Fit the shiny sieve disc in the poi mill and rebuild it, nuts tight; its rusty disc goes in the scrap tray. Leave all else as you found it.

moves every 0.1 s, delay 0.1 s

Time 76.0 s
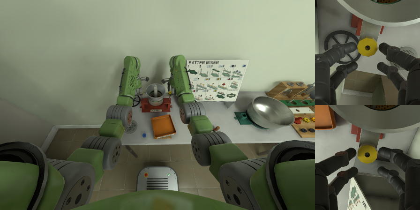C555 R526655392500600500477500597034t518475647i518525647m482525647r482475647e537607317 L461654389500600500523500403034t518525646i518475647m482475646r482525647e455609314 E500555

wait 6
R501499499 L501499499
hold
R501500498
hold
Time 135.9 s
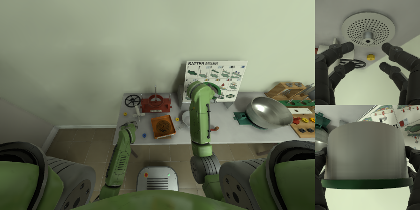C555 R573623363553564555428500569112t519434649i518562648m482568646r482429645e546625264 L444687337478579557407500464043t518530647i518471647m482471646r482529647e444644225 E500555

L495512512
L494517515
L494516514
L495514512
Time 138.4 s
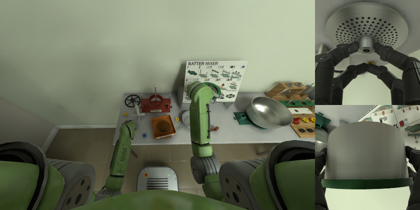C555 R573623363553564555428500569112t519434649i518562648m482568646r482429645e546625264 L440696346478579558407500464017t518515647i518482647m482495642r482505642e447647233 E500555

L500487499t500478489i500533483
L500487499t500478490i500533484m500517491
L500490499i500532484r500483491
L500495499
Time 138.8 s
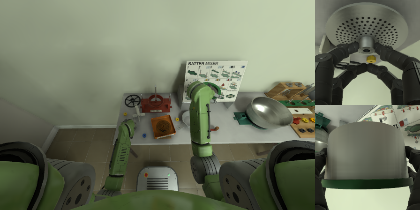C555 R573623363553564555428500569112t519434649i518562648m482568646r482429645e546625264 L440692346478579557407500464017t519515647i518482647m482495642r482505642e447647233 E500555

Lt500479490m500516491r500484491
L500498499i500531485
Lt500480491i500530486m500515492r500485492
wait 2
L502494498500501500500
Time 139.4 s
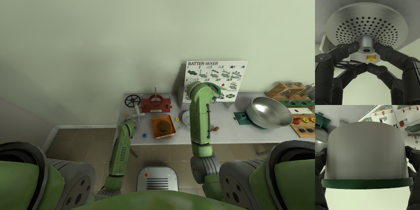C555 R573623363553564555428500569112t519434649i518562648m482568646r482429645e546625264 L440691346478579557407500464017t519515647i518482647m482495642r482505642e447647233 E500555

L505487498501502499500
L510477497501505498500
L515467497501507497500
L519459498502509496500i500529487m500514493r500486493
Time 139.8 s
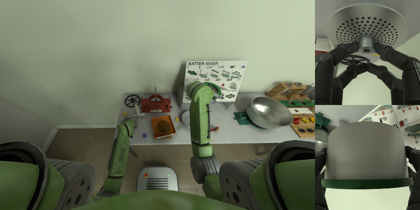C555 R573623362553564555428500569112t519434649i518562648m482568646r482429645e546625264 L445682345484579560405503470017t519515647i518482647m482495642r482505642e447646232 E500555

L522454501502510496500
L522452505502510497500
L522451509501510498500t500481492
L523453513501510499500
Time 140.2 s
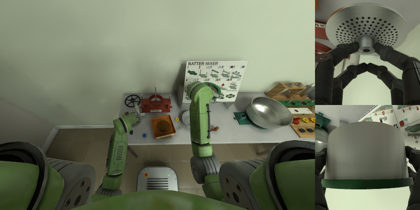C555 R573623363553564555428500569112t519434649i518562648m482568646r482429645e546625264 L456659349498577563401508487018t519515647i518482647m482494643r482505642e447645239 E500555

L524455517501509499500
L524457521500509500500
L524458524500509501500t500481492i500527488m500513494r500488494
L524460527500509501500
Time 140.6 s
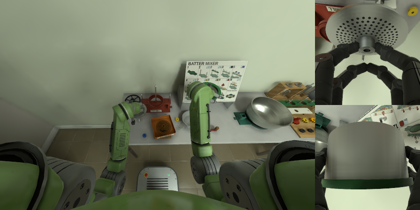C555 R573623362553564555428500569112t519434649i518562648m482568646r482429645e546625264 L467641359506577563400507501018t519515647i518482647m482494643r482505642e450642258 E500555

L525463529500508501500t500482492i500526488m500512494
L526466531500508502500m500511494r500489494
L526468533500508502500t500483493i500525489r500489495
L526470534500508502500
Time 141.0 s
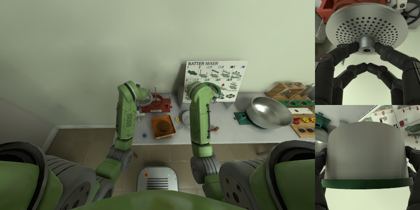C555 R573623362553564555428500569112t519434649i518562648m482568646r482429645e546625263 L479627373511578562401505513018t519516647i518482647m482494643r482505643e456634279 E500555

L527472535500508502500
L528477536500508502500
L527483536500508502500
L523495529501507502500
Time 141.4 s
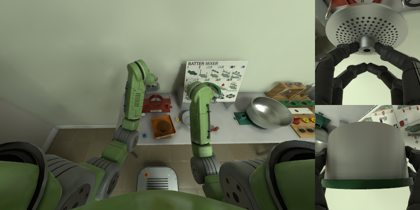C555 R573623362553564555428500569112t519434649i518562648m482568646r482429645e546625263 L491619389516579559403501524018t519516647i518482647m482494643r482505643e463622296 E500555

L517506521501506501500m500510495r500490495
L509512511501504500500
L502511502i501524489
L499508498i501524489
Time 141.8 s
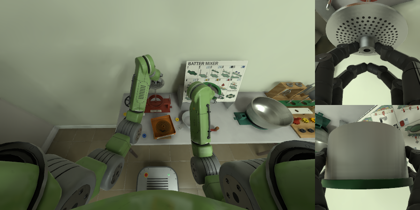C555 R573624362553564555428500569112t519434649i518562648m482568646r482429645e546625263 L495623394518579559404500529018t519516647i518482647m482494643r482505643e465621299 E500555

Li501524489
Li501524489
hold
hold
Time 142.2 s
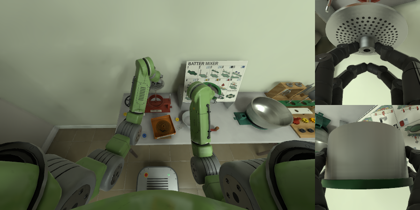C555 R573623362553564555428500569112t519434649i518562648m482568646r482429645e546625263 L495624394518579559404500529018t519516647i518482647m482494643r482505643e465622299 E500555

L499500499501500501500
Rt500537502 L498500499
L498501498
L499503498501500501500i501524489
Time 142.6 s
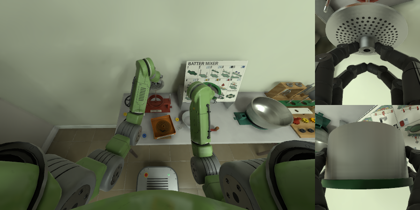C555 R573623362553564555428500569112t519435649i518562648m482568646r482429645e546625263 L494625394517578560404499529018t519516647i518482647m482494643r482505643e465622298 E500555

L499504498i501524489
L499503498i501524489
L499503499i501524489
L499504499i501524489
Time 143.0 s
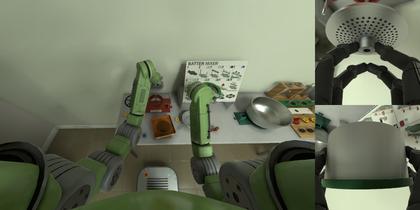C555 R573623362553564555428500569112t519435649i518562648m482568646r482429645e546625263 L494627394517578560404498529018t519516647i518482647m482494643r482505643e465624297 E500555

L499504498i501524489
L499503498i501524489
Lt499483493i501524489
Li501524489
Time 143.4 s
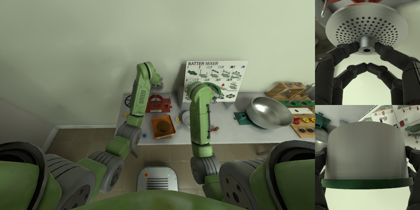C555 R573623362553564555428500569112t519435649i518562648m482568646r482429645e546625263 L494629394516578560404498529018t519516647i518482647m482494643r482505643e464625297 E500555

Li502524489
Li502524489
L499500498i501524489
L499503498i501524489
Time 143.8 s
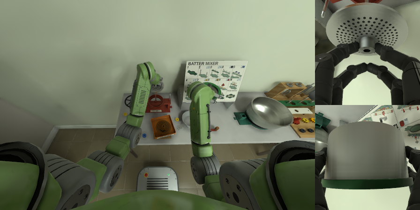C555 R573623362553564555428500569112t519435649i518562648m482568646r482429645e546625263 L494629394516578560404498529018t518516647i518482647m482494643r482505643e464625297 E500555

L499508498i501524489
L500517498i501524489
L500526499i501524489
L499539498t501482492i501525490m500511494r500489494
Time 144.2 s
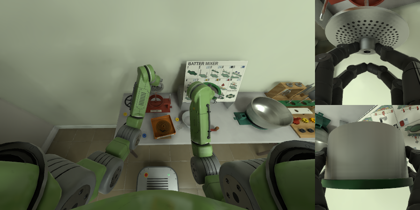C554 R573623363553564555428500569112t519435649i518562648m482568646r482429645e546626264 L494632396517576563404497529018t517516647i518482645m482494643r482505643e464627296 E500555

L499554498t501479491i500527489m500514493r500486493
L499559502t501476489i500532486m500518490r500482490
L499537500t501477489i500531485m500517490r500483490
L498533498t500479490i500530487m500516492r500485492
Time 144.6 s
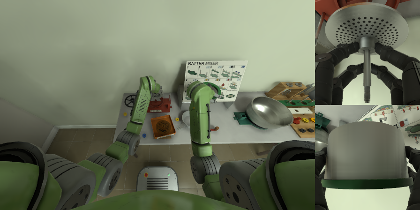C555 R573624362553564555428501569112t519435649i518562648m482568646r482429645e546625263 L495654394517579560404498529017t519515647i518482646m482494643r482505642e462633288 E500555

L499533498t500480491i500528488m500514493r500486493
L499533499t500481492i500527488m500513494r500487494
L499530499t500482492m500512494r500488494
L499524499i501526489m500511494r500489494
